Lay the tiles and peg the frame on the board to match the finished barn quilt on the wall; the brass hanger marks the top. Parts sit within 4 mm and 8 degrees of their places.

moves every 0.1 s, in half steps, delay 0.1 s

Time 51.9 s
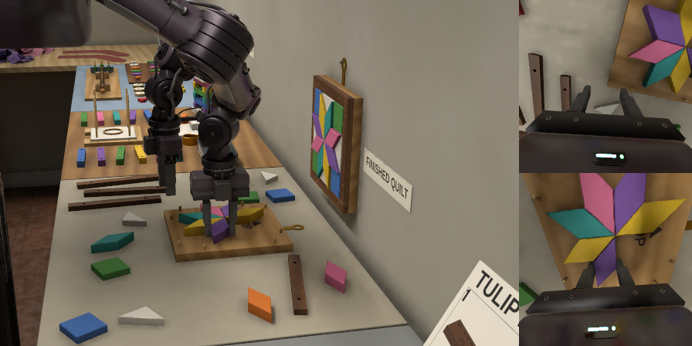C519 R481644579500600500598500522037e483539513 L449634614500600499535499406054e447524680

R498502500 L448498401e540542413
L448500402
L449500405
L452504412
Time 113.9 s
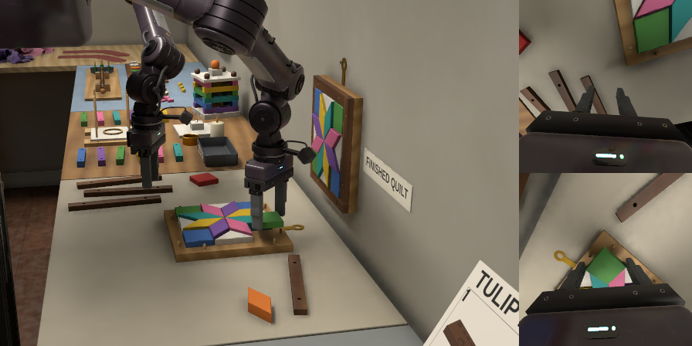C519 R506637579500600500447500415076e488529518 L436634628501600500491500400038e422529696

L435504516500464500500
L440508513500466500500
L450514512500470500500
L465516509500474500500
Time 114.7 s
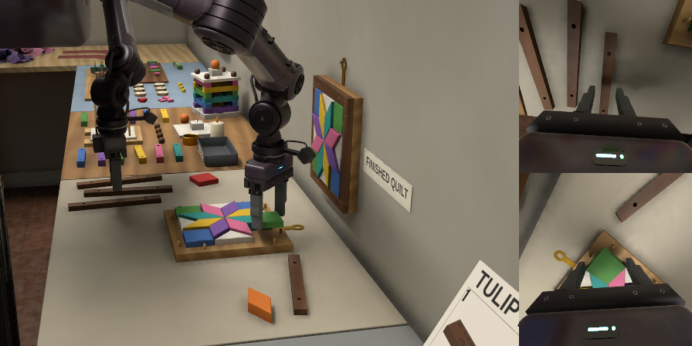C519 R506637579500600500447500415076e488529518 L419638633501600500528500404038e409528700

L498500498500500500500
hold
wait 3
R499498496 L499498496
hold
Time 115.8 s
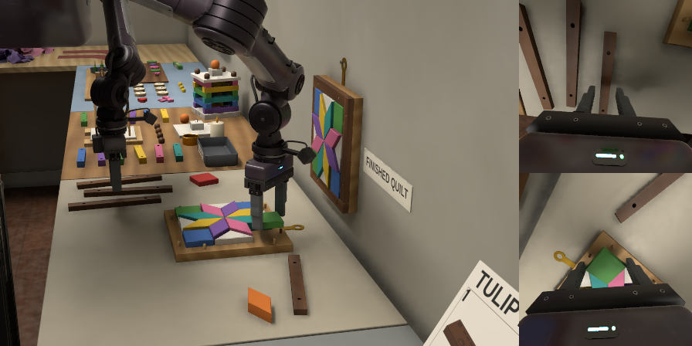C519 R506637579500600500447500415076e488529517 L419638633500600500528500404038e409529700

R497522497 L498530498
R496526499 L498534500
R500524500 L498530500
R498516498 L497522497
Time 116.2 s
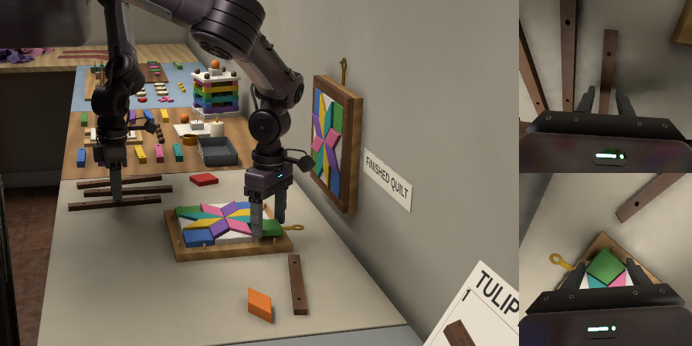C519 R506641579500600500447500415076e488531519 L419644633500600500528500404038e410531699

R498510498 L498512500500500500476
R498504498 L498506498
R498502498502500500510 L498504498
R498500498500500500507
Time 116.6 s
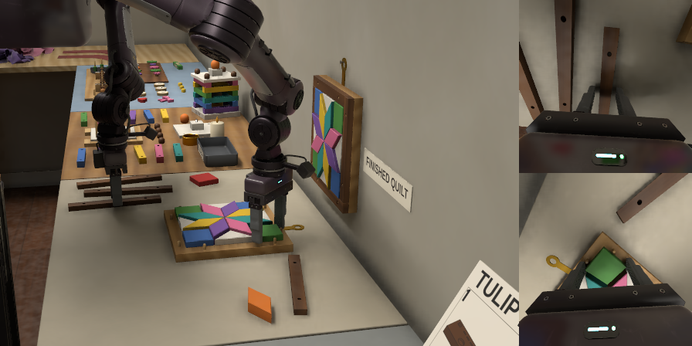C519 R506644579500600500447500415076e487533520 L419647633500600500528500404037e411533697

R498500498
hold
hold
L498498500500500500492
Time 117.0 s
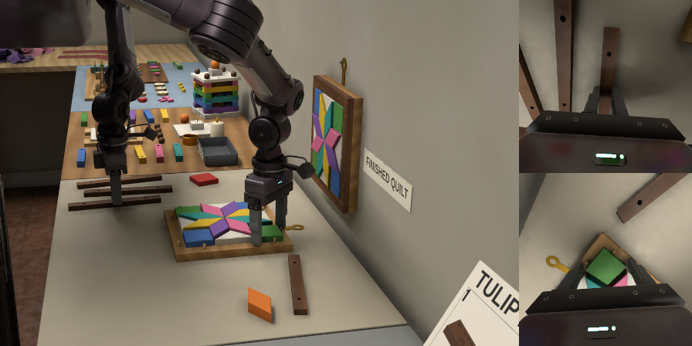C519 R506644579500600500447500415083e487533520 L419647633500600500528500404021e411533697

hold
L498498498
hold
R498494498e503492503 L498494498
R498486498 L498488498
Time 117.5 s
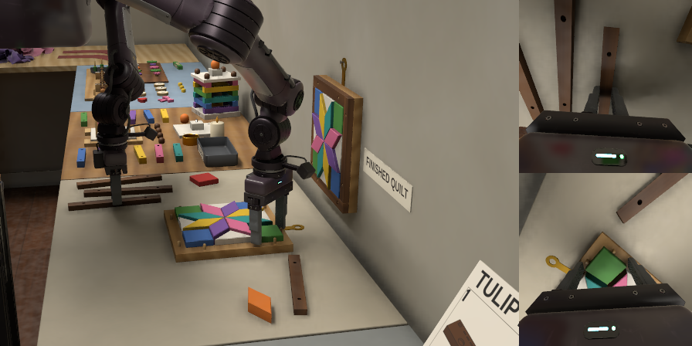C519 R506644579500600500447500415083e487533520 L419647633500600500528500404021e411533697

R498478498 L498472498
R499476494 L500460498500498500500e500480508
R507482467 L506452493502490500500
R516492436 L510452484502480500500
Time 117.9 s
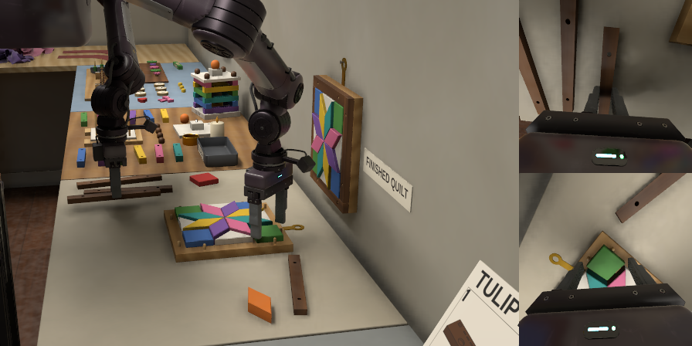C519 R506640578500600500447500415083e488530518 L419642633500600500528500404021e410530699

R520500420 L518466473500472500500
R518506426 L526482467500468500500
R509514457 L531492462500466500500
R499520487 L533498460500464500500
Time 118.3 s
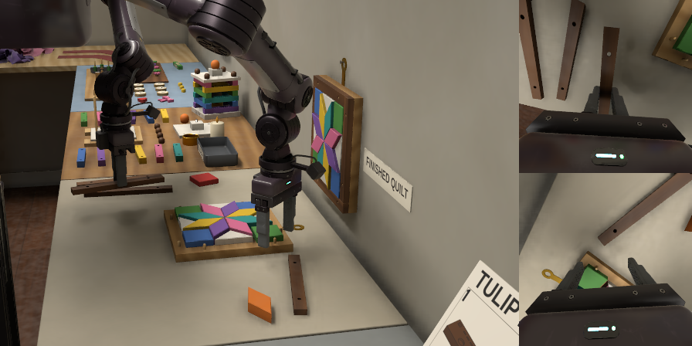C519 R510640564500600500447500415083e487528507 L423634628500600500546500411021e413532698

R486514507 L533500460500464500500
R479504512 L534500458500466500500
R483500511 L534500458500466500500
R491498504 L534500458500464500500
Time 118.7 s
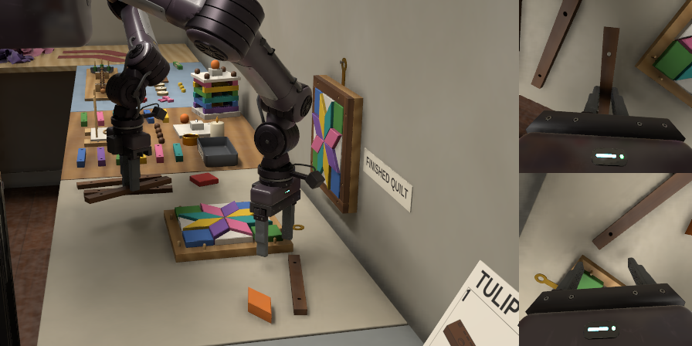C519 R508643563500600500447500415083e487530507 L431634619500600500568500427021e422539690

R498486498 L534498458500464500500
R503474495 L534498456500466500500
R505476495 L534498458500466498500
R501484496500500500460 L534500458500464498500
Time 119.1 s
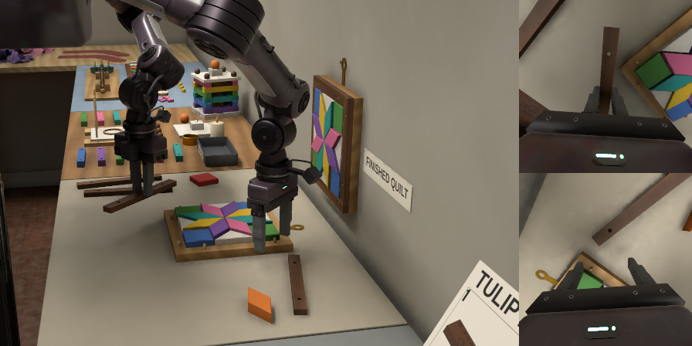C519 R507640564500600500447500415083e487529506 L439634610500600500585500447021e429546682

R500476492500508500460 L534500458500464500500e534514456
R503466486500520500460 L533498460500466500500e540504456
R507476477500530500500 L533498460500466500500e544498458
R509492469500534500463e495494476 L534498458500466500500e544494457
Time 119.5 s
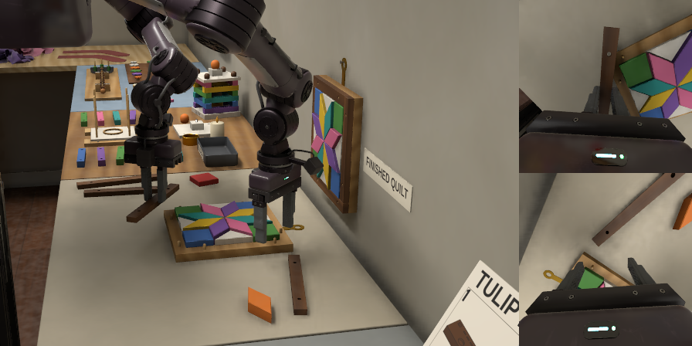C519 R508635562500600500441500419075e487526502 L447634601500600500596500472021e436549672

R510500463500534500500e493496476 L534498458500466500500e542490456
R513498460500536500500e491498474 L533498460500464500500e540488458
R511500457500536500500 L531500464500464500500e537486461
R511498461500536500500 L528500467500466500500e532486464
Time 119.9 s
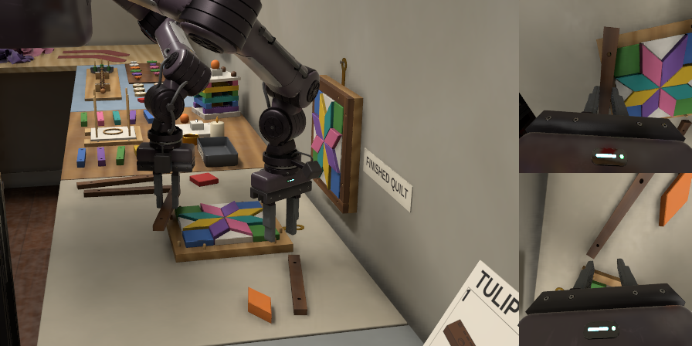C519 R511634554500600500422500438039e485525496 L455634592500600500600500499021e445547662

R511498461500536500500 L520502476500472498500e524486473
R511498459500536500500 L511506486498480498500e514492483
R513498460500536500500 L506506493498488500500e504500493
R513500462500534500500
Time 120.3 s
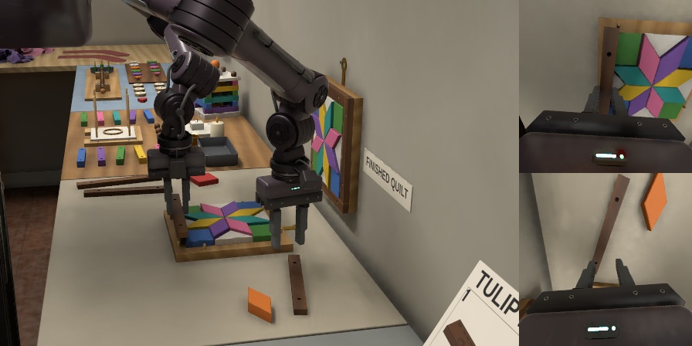C519 R514634545500600500407500462038e483525490 L460635586500600500598500520021e450545656

R512504466500534500500
R509510469500534500500
R505514477500530500500 L498500502
R503514484500524498500
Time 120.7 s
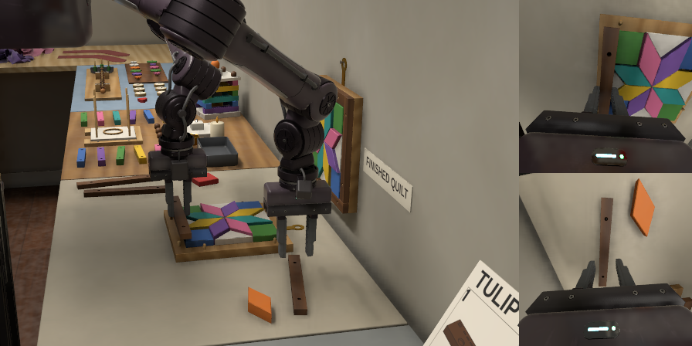C519 R517636537500600500401500488038e480526486 L460636585500600500597500522021e450545656

R502510492
R498504498498504500500
hold
hold
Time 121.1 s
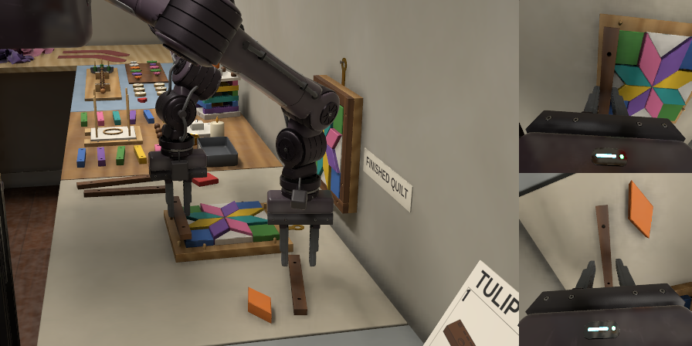C519 R518638534500600500400500499038e479528485 L460636585500600500598500522021e450545656

hold
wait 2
R497498503
L497498503
hold
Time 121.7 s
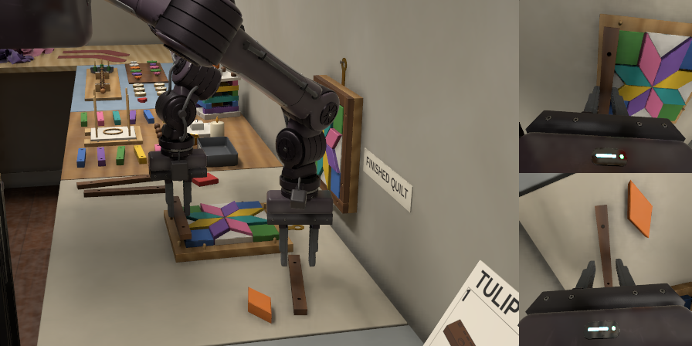C519 R518638535500600500400500499038e479528486 L460636585500600500598500522021e450545656

hold
hold
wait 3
R498512502 L490500500
R498528502 L484500499
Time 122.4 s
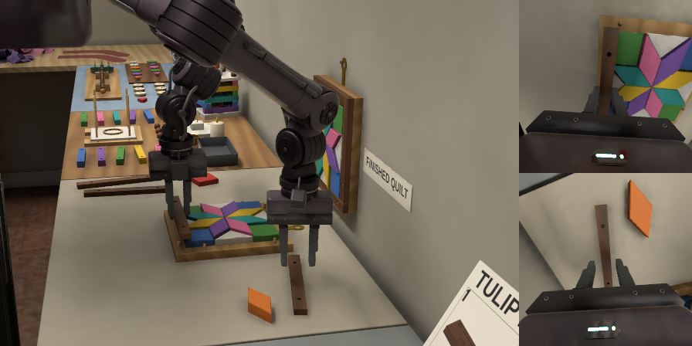C519 R518639535500600500400500499038e479528486 L460636586500600500598500522021e450545656

R496534501 L482502498
R498530502 L484502497
R498520502 L490500498
R497510503500500500476
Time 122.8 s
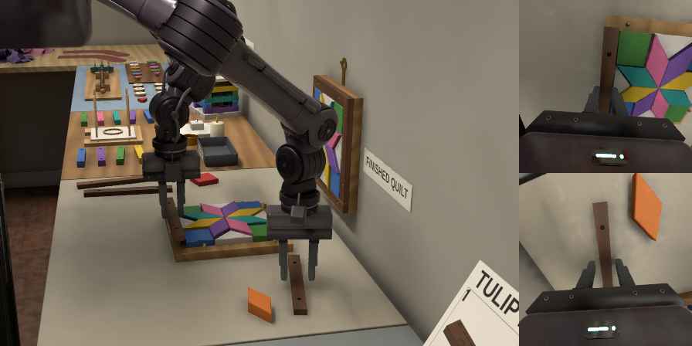C519 R518646535500600500400500499038e479532489 L457636585500600500598500522021e449546656

R498504502 L498502502
R498502502 L498506502
L498514502
L498518502
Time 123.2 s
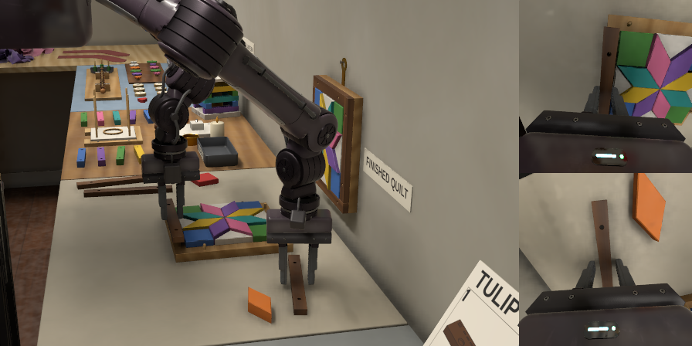C519 R518647535500600500400500499031e479532489 L457638585500600500598500522021e449547656

L500514500
L502506500
hold
R498498502500500500492 L500502502
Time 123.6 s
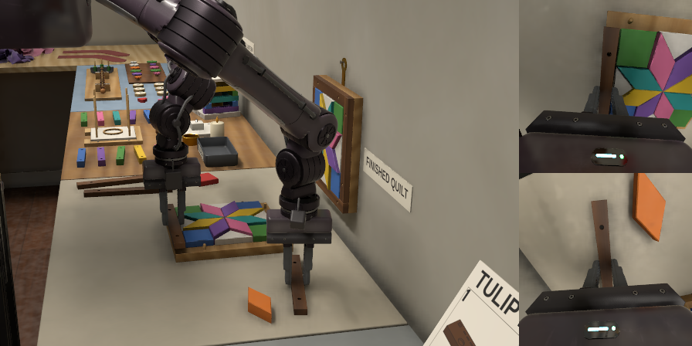C519 R518647535500600500400500499021e479532489 L457640585500600500598500522021e449548655

L499502504
R498496502 L501502504
R498492500
R498486500 L499502506
R498472502 L499504506
R498462502 L499506504
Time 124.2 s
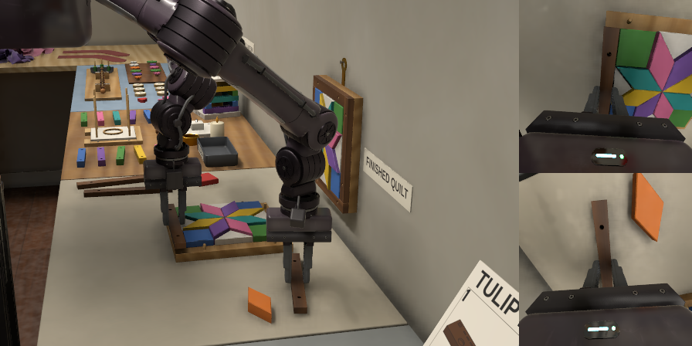C519 R518646535500600500400500499021e479532489 L458640585500600500598500522021e449547655

R498472502
hold
hold
hold
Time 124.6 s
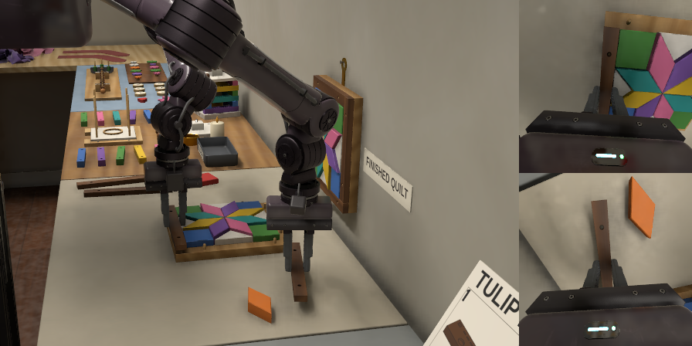C519 R518641535500600500400500499021e479529487 L458641585500600500598500522021e448548655

R492476507500508498500 L498498502500500500510
R487458513500520498500 L498496502500500500507
R483464521500528500500e504490499
R478480526500532502500
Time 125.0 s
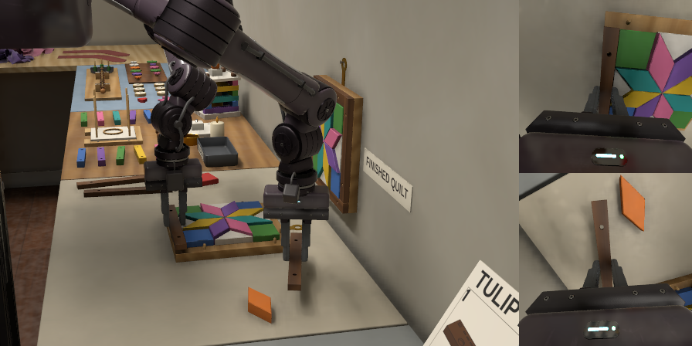C519 R516636536501600500400501509021e479528485 L458641585500600500598500522023e448548655

R474492533500534500500
R470498534500534500500
R470498534500534500500
R472498535500534500500
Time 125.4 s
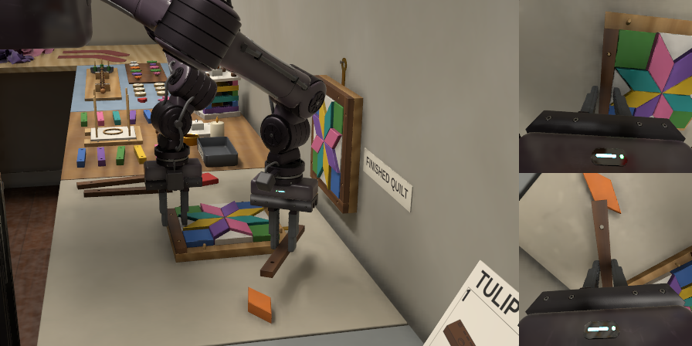C519 R511634543500600500406500534021e479529486 L458641585500600500598500522028e448548655

R470498534500534500500 L496490501
R470498534500534500500 L496482501
R472498535500534500500 L487484495
R469500536500532500500 L475494490
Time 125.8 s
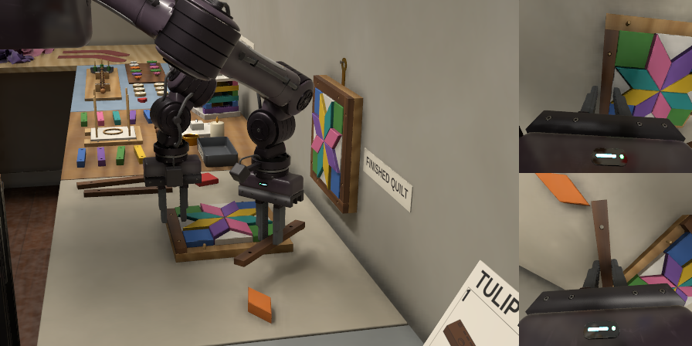C519 R505634551500600500418500558021e479533488 L457639585500600500598500522028e449547656

R472498535500534500500 L475502490
R470498534500534500500 L483508494
R472498535500534500500e504512521 L492514498
R472498535500534500500e503512523 L498518502
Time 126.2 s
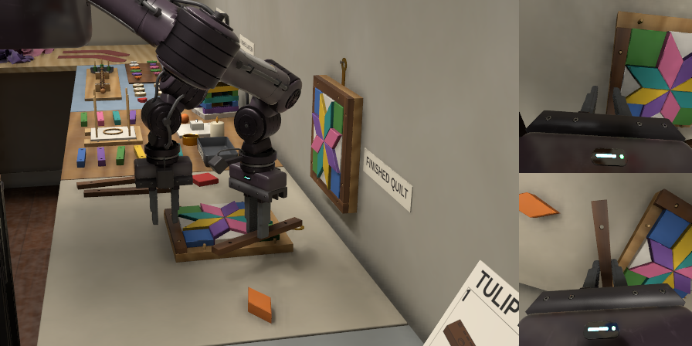C519 R499634558500600500436500577021e478537492 L453640583500600500598500522028e448549654

R472498535500534500500e499516522 L497514503
R470498534500534500500e499516522
R473498531500534500500 L498488502
R476500527500532500500 L497472503500502500510
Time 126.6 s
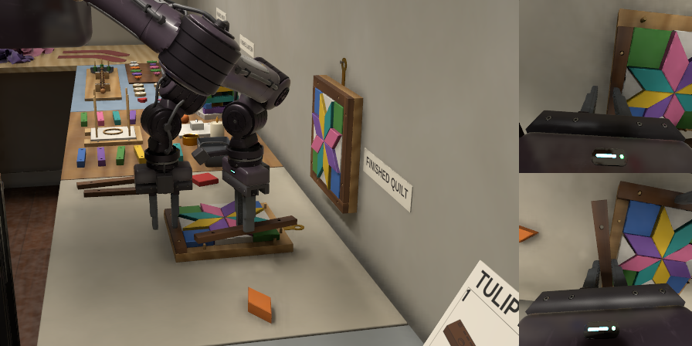C519 R493634566500600500458500591021e478540497 L453642584500600500598500522028e447549654

R481504522500528500500 L493462515500510500500
R486506515500522500500 L485466530500520500500
R492506508500512500500 L477478548500528500500
L470492563500534500500e487474559
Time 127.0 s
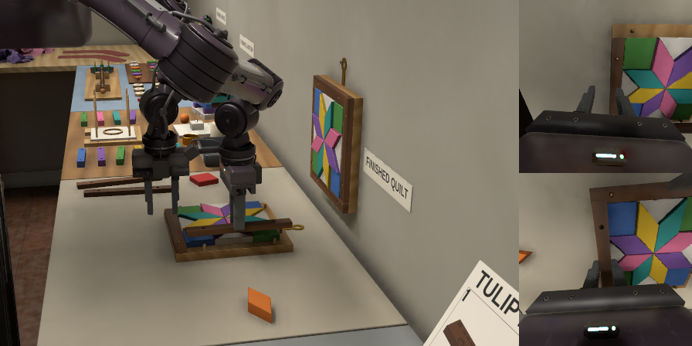C519 R490635570500600500476500597021e478543500 L451635588500600500599500511038e448547658

L465498574500536500500e481468569
L462500582500536500500
L461500586500536500500
L459500585500536500500
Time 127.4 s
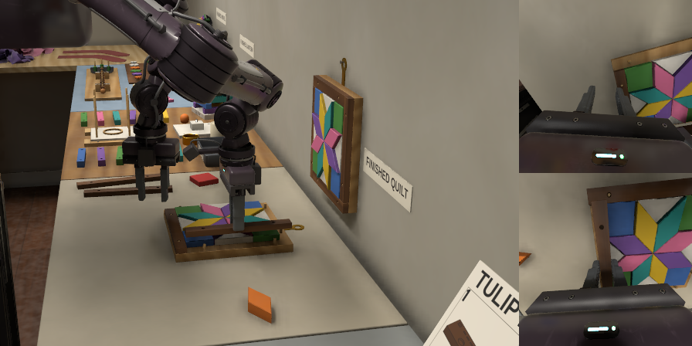C519 R490636570500600500477500597021e478543501 L444634605500600500599500484038e443540673

L459500583500536500500
L461500584500536500500e446452568
L461498584500536500500
L461498584500538500500
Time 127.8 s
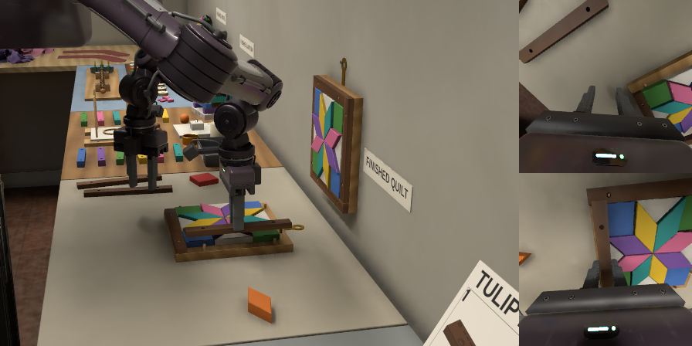C519 R490636570500600500477500597021e478544501 L435634624500600500591500458038e432531689

L461500584500538500500
L460500581500536500500e402458546
L460500581500536498500e390462535
L459500583500538498500e392458525
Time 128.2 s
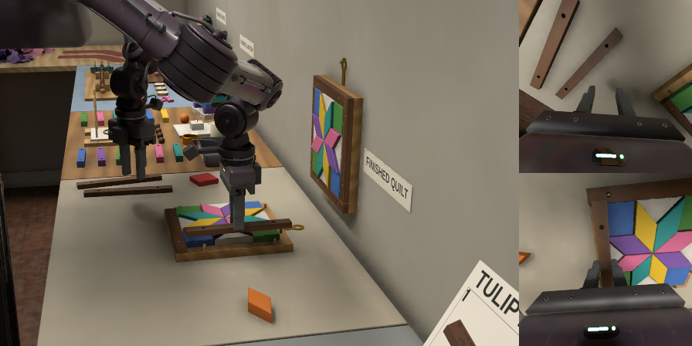C519 R490635570500600500477500597021e478543501 L427634642500600500576500435038e412521702

L461498584502538500500e400458517
R498500498 L463500582502538500500e408462506
L465506576500538500500
L469510567500536500500
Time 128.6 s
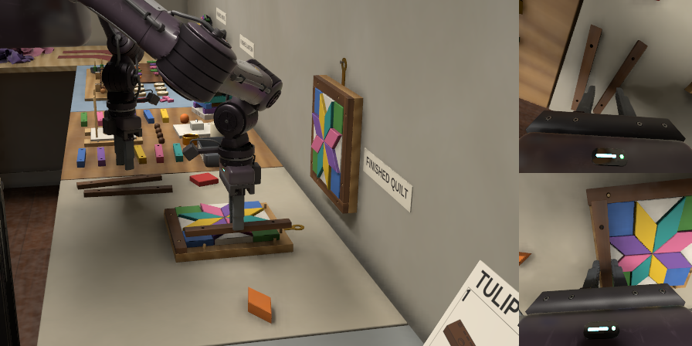C519 R490636570500600500477500597021e477543501 L419635661500600500555500416038e389512706

L477514550500530500500
L482516533500524500500
L490510516502514500500
L495504505
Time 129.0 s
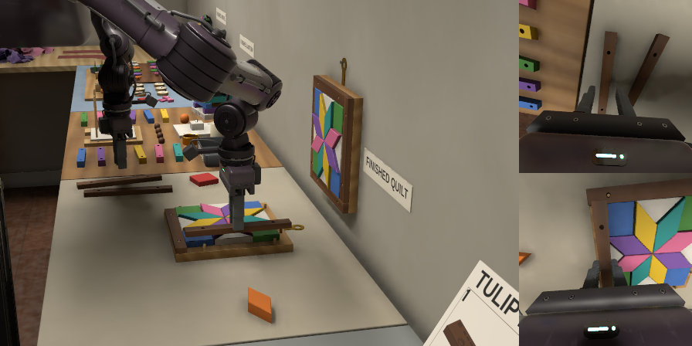C519 R490636570500600500477500597021e477543501 L414638671500600500536500407038e382508705

hold
hold
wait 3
R499500496 L499498496
hold
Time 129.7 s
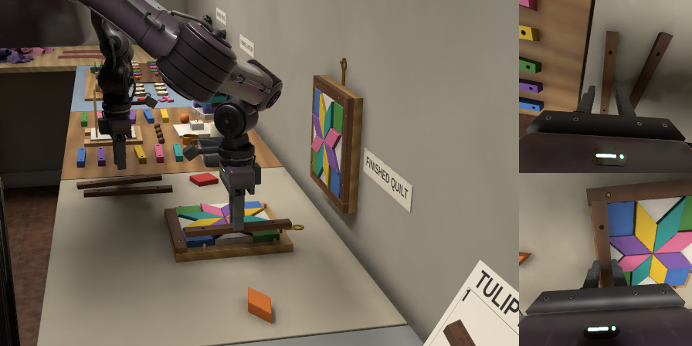C519 R490636570500600500477500597021e477543501 L414638671500600500536501407038e382508705

hold
hold
hold
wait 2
R502500492502502500500 L501514496
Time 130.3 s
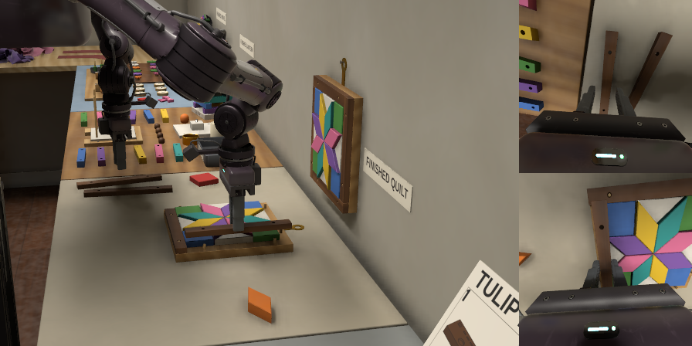C519 R490636570500600500477500597021e477543500 L414638671500600500536501407038e383508705

R503500486 L501530494
R504500482 L501534496
R503500484 L500530498
R500500490 L498522498
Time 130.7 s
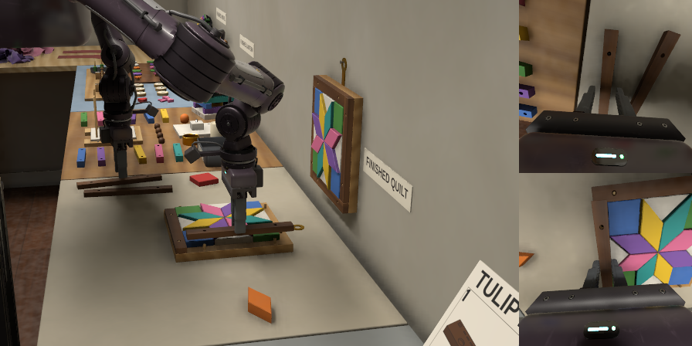C519 R491636567500600500478500597021e477543498 L415645671500600501536501407038e388513705

R499500496 L498512498498500498476
R498502498
R498506498 L498502500500500500500
R498512498 L498500498
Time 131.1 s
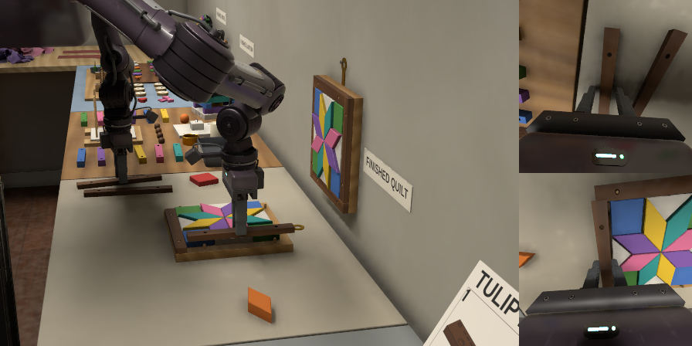C519 R491637567500600500478500597021e477543498 L415647671500600500536500407038e389514705

R498518500
R500514502
R500506502
R500502500
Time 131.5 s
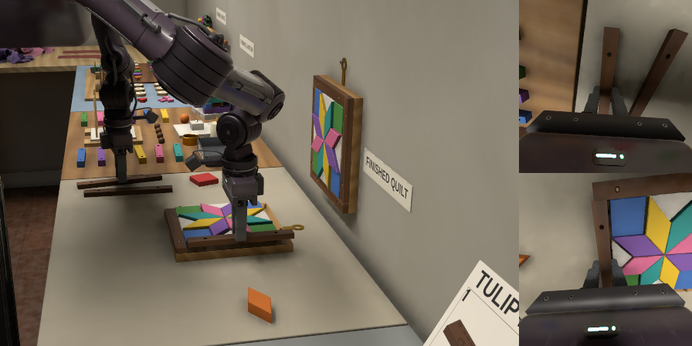C519 R491640567500600500478500597021e476544499 L415647671500600500536500407021e389514705

R498502500 L498498498500500500492
R496502501
hold
L498494500
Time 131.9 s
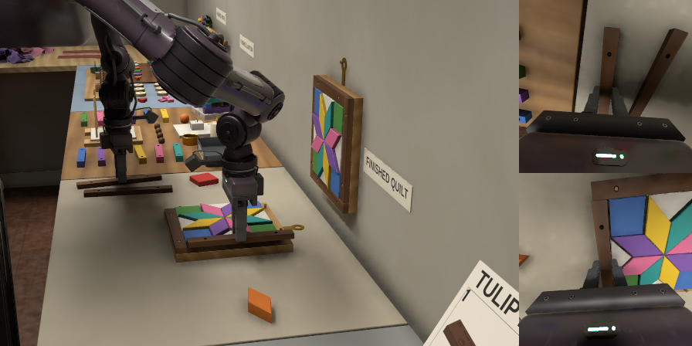C519 R491640568500600500478500597021e476544499 L415647671500600500536500407021e389514705

R496502499 L498488500
R496504499 L498472498
R496506499 L500462498
L500474498
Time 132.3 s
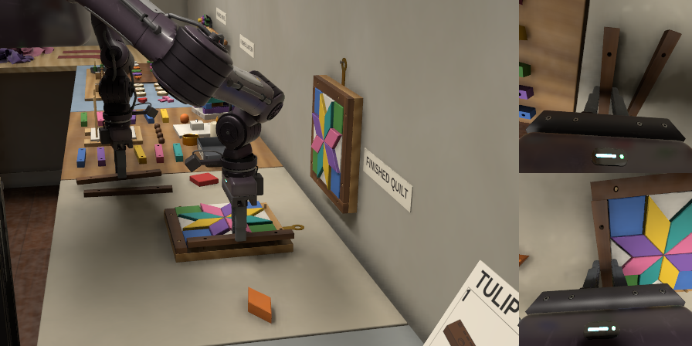C519 R491640568500600500478500597021e476544499 L415643671500600500536500407021e387512705

L498490498
R496506499500500500500
hold
hold
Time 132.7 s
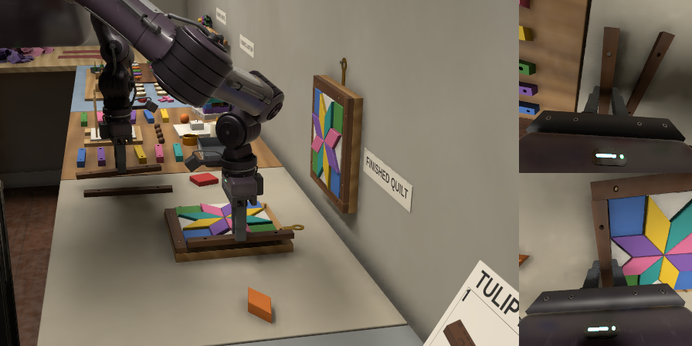C519 R491640568500600500478500597021e476544499 L415641671500600500536500407021e385510705

R496502499
R496496499
R496490499
R498486498
R498490498
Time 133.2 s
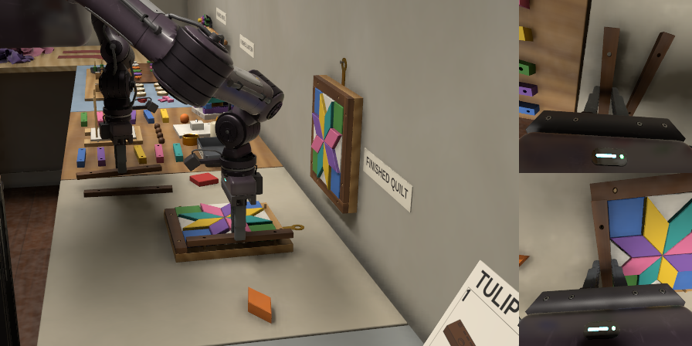C519 R491639568500600500478500597021e476544499 L415641671500600500536500407021e385510705

hold
R498498498
hold
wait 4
R499504494
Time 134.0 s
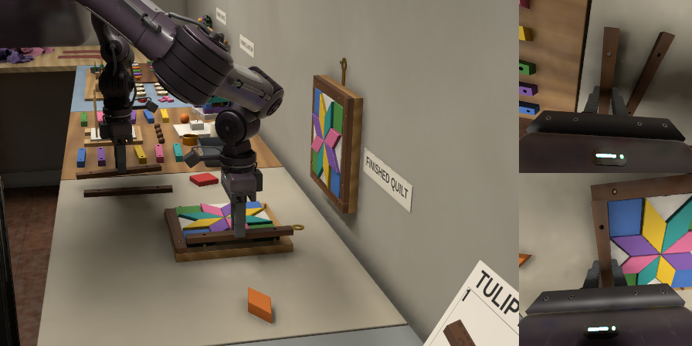C519 R491638568500600500478500597021e476544499 L415641671500600500536500407021e385510705

R502508490
R501508494
R500504500
R498502502
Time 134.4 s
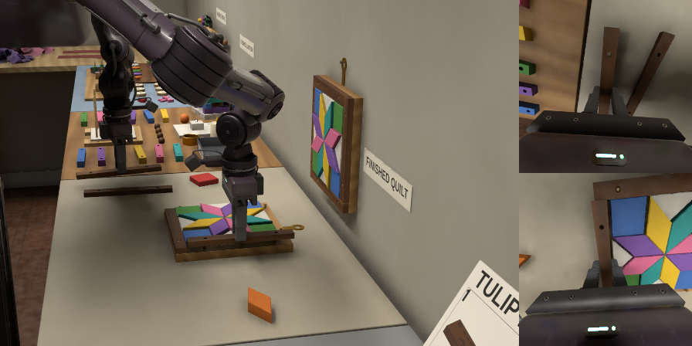C519 R491640567500600500477500597021e476544498 L415641671500600500536500407021e385510705

R498502500
R496502499
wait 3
R498502500
hold
R496502501
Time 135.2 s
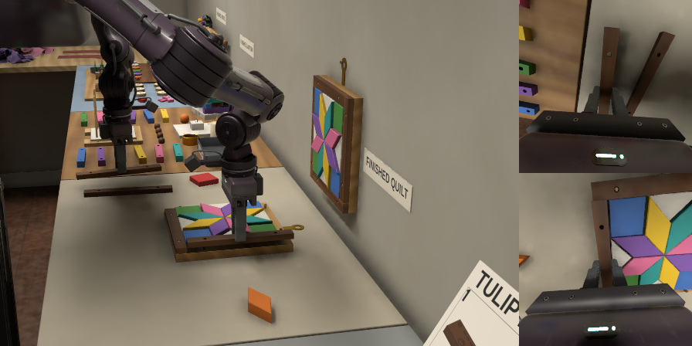C519 R491640567500600500478500597021e476544499 L415641671500600500536500407021e385510705

hold
hold
R498498498
hold
R499498496
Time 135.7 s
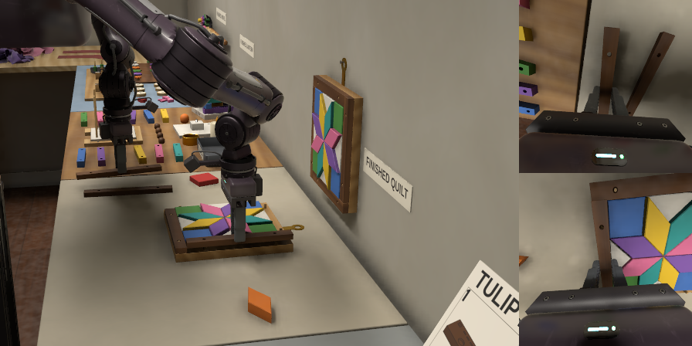C519 R491640568500600500478500597021e476545499 L415641671500600500536500407021e385510705

hold
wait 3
R498502498
hold
R498502498
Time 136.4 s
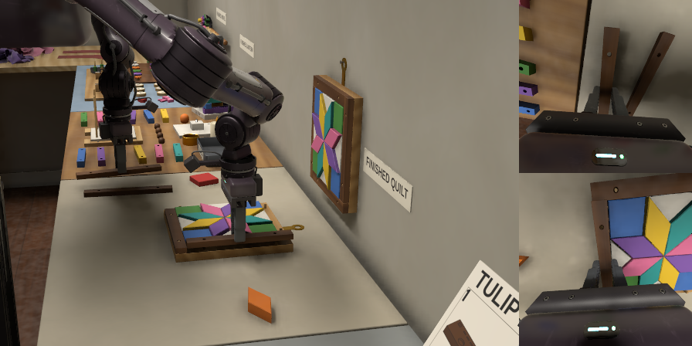C519 R491641568500600500478500597021e476545499 L415641671500600500536500407021e385510705

hold
hold
hold
R498498498500500500510 L511478486500502500500
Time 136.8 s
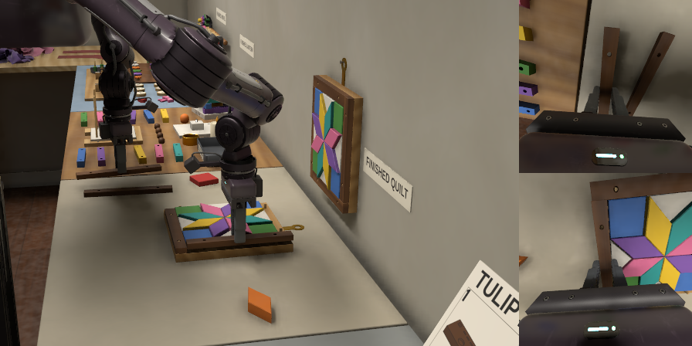C519 R491641568500600500478500597021e476545499 L415641671500600500536500407021e385510705

R498498498500500500507 L526458473
L542464460502504500500
L552482448502506500500
L567492439
